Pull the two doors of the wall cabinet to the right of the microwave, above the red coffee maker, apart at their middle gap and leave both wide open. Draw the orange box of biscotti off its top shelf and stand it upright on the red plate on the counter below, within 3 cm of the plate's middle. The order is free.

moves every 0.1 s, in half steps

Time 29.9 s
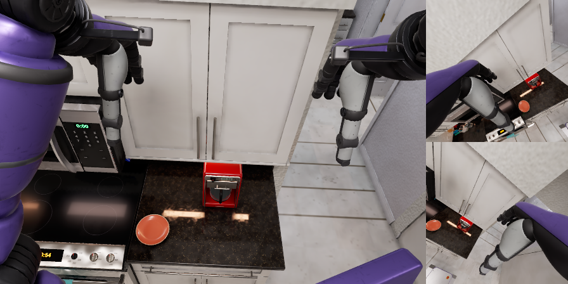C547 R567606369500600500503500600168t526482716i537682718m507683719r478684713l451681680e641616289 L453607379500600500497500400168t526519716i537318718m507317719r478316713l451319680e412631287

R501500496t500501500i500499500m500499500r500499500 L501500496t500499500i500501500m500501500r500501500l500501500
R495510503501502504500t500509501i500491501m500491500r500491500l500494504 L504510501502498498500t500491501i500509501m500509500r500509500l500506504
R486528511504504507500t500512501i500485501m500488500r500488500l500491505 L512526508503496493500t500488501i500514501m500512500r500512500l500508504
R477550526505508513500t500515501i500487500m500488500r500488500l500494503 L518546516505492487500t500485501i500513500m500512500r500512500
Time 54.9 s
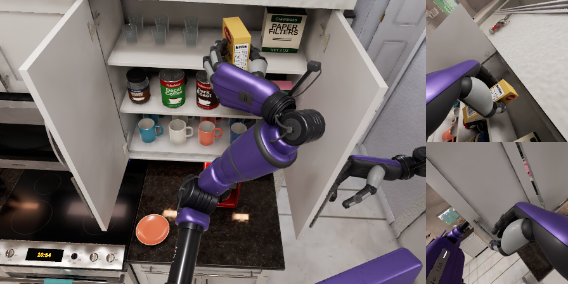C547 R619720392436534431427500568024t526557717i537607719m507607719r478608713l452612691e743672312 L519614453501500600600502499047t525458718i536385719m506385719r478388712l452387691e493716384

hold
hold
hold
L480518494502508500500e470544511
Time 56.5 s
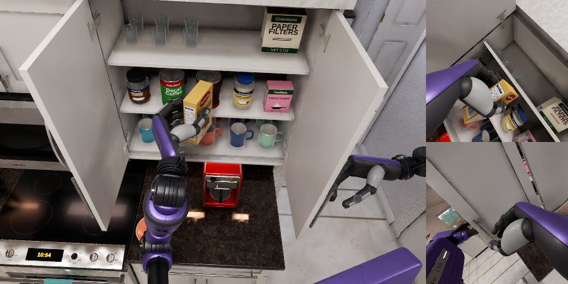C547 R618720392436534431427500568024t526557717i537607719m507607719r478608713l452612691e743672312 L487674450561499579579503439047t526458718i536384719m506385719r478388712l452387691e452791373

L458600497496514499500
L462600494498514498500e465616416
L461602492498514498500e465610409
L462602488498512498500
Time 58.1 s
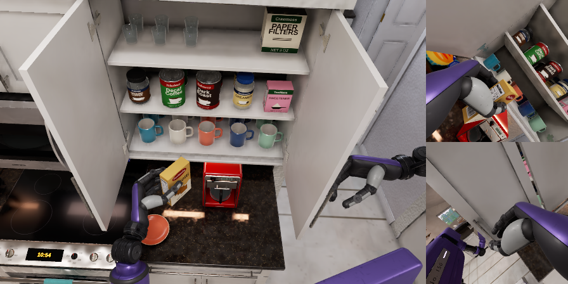C547 R619720392436534431427500568024t526557717i537607719m507607719r478608713l452612691e743672312 L462764438578497562562503422047t526458718i536384719m506385719r478388712l452387691e443856283

R501498496 L463600484500494500500e512514426
L462600484498494500500e509508432
L460600485498494498500e505504441
L458598487498494498500t501487497i500509498r501500500e501500451
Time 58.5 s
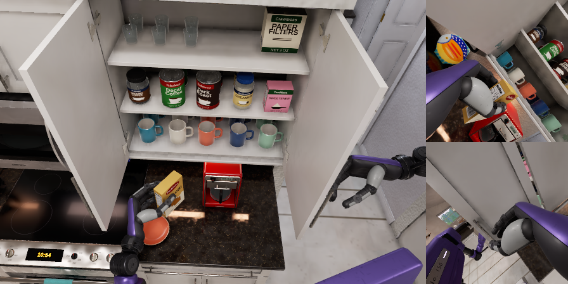C547 R619720392436534431427500568024t526557717i537607719m507607719r478608713l452612691e743672312 L455784436576497565565503424047t526458718i536384719m506385719r478388712l452387691e443858262

L457600489498494498500e495498458
L453596492498494500500e491496467
L451598493496494501500e486496476
L449594491496494501500e481494482
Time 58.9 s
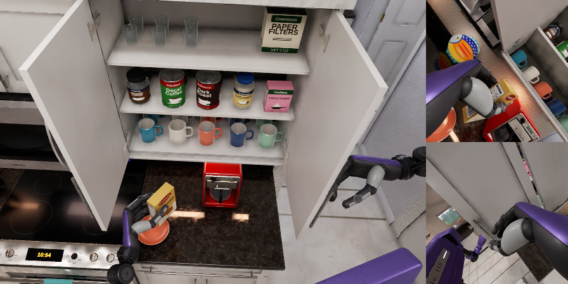C547 R619720392436534431427500568024t526557717i537607719m507607719r478608713l452612691e743672312 L444808435574497568568503427047t525458717i536385720m506385719r479387712l452387691e439856248

L447594492496494499500e479492488
L444592490496494499500e480492494
L444588490496494501500e491498506
L453576490e508506517
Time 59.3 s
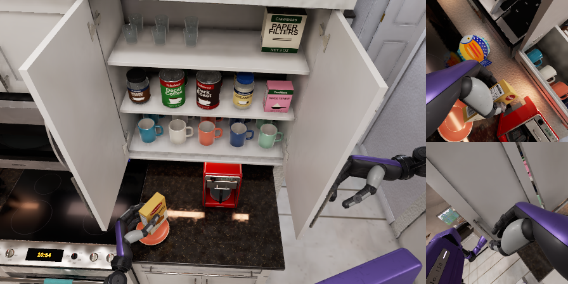C547 R618720392436534431427500568024t526557717i537607719m507607719r478608713l452612691e743672312 L432828433571498570570503429047t525458717i536385720m506385719r479387712l452387691e434853240

L465560491
L478544493
L487530495t503487498r499501500
L493514495
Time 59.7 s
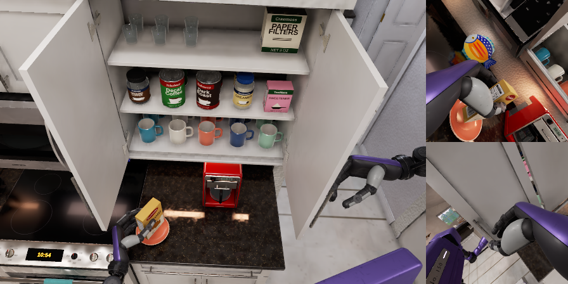C547 R618720392436534431427500568024t526557717i537607719m507607719r478608713l452612691e743672312 L427837432571498570570502429047t525458717i536385720m506385719r478387713l452387691e439855241

L497504497
L499498496498498500500
hold
hold
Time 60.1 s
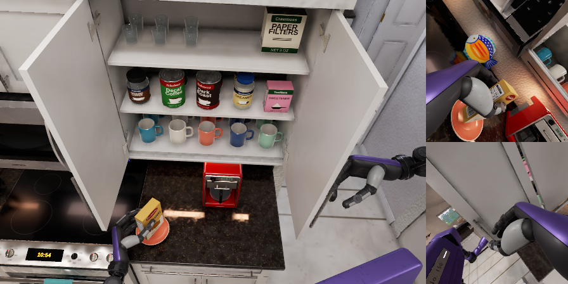C547 R619720392436534431427500568024t526557717i537607719m507607719r478608713l452612691e743672312 L427837432570499571571502430047t525458718i536385720m506385719r478388713l452387691e439855241

L502498498502500500500
hold
L500502500
L499510504502500502500
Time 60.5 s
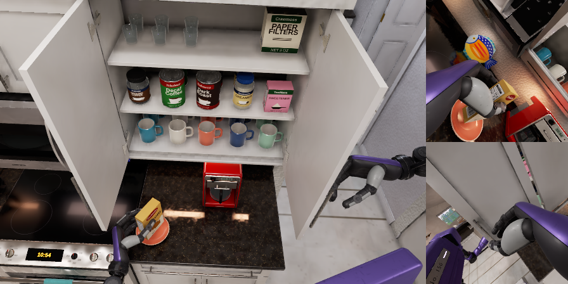C547 R619720392436534431427500568024t526557717i537607719m507607719r478608713l452612691e743672312 L427838433570498571571502430047t525458718i536385720m506385719r478388713l452387691e440855241

L498526509
L498542511502500502500e519512547
L500546508e507508539
L501534504502500500500e494502530
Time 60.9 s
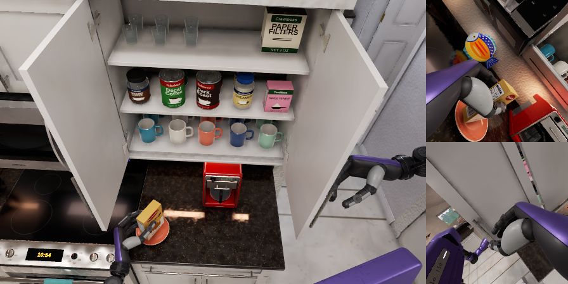C547 R618721392436534431427500568024t526557717i537607719m507607719r478608713l452612691e743672312 L427847435571498570570505429047t525458718i536385720m506385719r478388713l452387691e444857246

L500518498e486498522
L499510496e486498518
L501506496
hold
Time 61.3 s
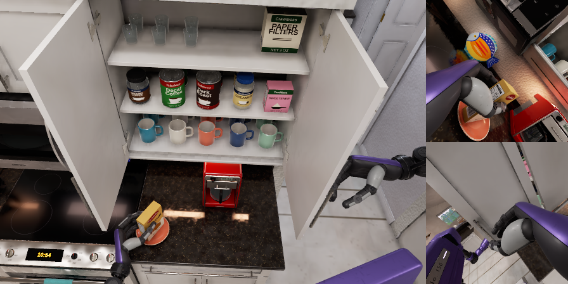C547 R619720392436534431427500568024t526557717i537607719m507607719r478608713l452612691e743672312 L427849435571497571571505429046t526457718i536384720m507385719r478388713l452387691e444857246

L502500498
R501498496
hold
hold
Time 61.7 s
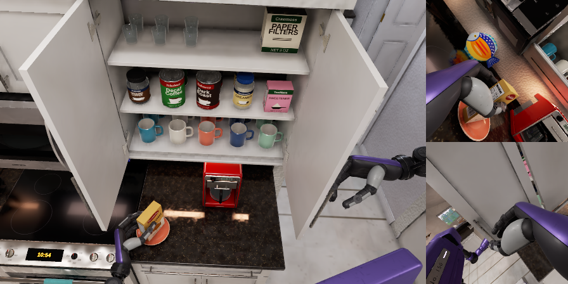C547 R619720392436534431427500568024t526557717i537607719m507607719r478608713l452612691e743672312 L427849435571498571571505429046t526457718i536384720m507385719r478388713l452387691e444857246

L500500498t501494499i500505499m500502499
Lt499500500i500501500m500501500
Lt500502500i500499500m500498500r500498500l500498500
Lt500502500i500497500m500497500r500496500l500497500
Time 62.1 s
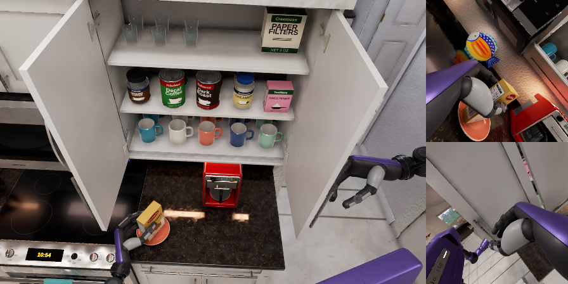C547 R619720392436534431427500568024t526557717i537607719m507607719r478608713l452612691e743672312 L427849435571498571571505429050t527460718i537383720m506384719r478387713l452386691e444857246

Lt500503500i500496500m500496500r500495500l500495500
Lt500506500i500490500m500490500r500488500l500488500
Lt500513500i500484500m500483500r500480500l501479500
Lt500520500i500479500m500481500r500478500l500472500
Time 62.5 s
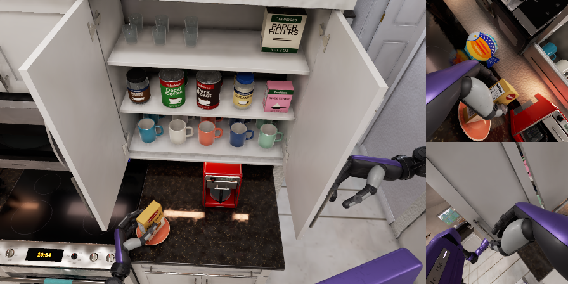C547 R619720392436534431427500568024t526557717i537607719m507607719r478608713l452612691e743672312 L427849435571498571571505429075t526470718i537368720m506369719r478368713l452367692e444857246

Lt500524500i500477500m500476500r500475500l500472499
Lt500515500i500483500m501482500r500482500l501486500
hold
Ll500499500
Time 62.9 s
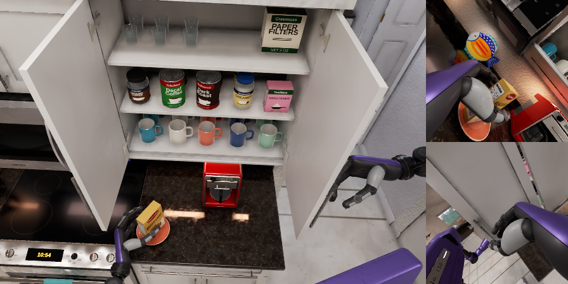C547 R619720392436534431427500568024t526557717i537607719m507607719r478608713l452612691e743672312 L427849435571498571571505429115t526489718i537348720m507348719r478347713l453347692e444857246

Li500500499l499497499
hold
L499500496
L499500494
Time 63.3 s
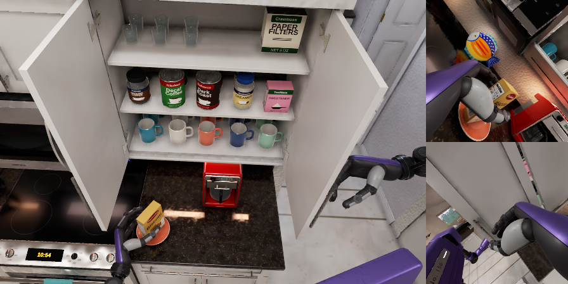C547 R619720392436534431427500568024t526557717i537607719m507607719r478608713l452612691e743672312 L427849435571498571571505429115t526489718i537348719m507348719r478347713l452343691e444857246

L496498491
L493498487
L487498478
L478496464
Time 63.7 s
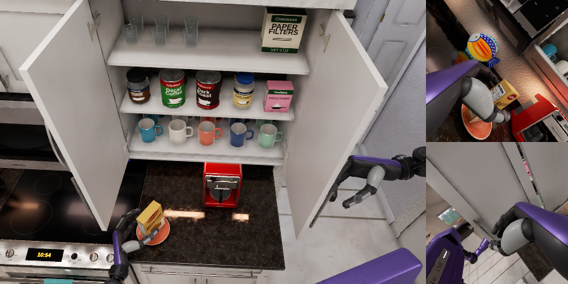C547 R619720392436534431427500568024t526557717i537607719m507607719r478608713l452612691e743672312 L424849432571498571571504430115t526489718i537348719m507348719r478347713l452343691e444857244

L464494442
L449490421
L440484409
L438478407e477484460
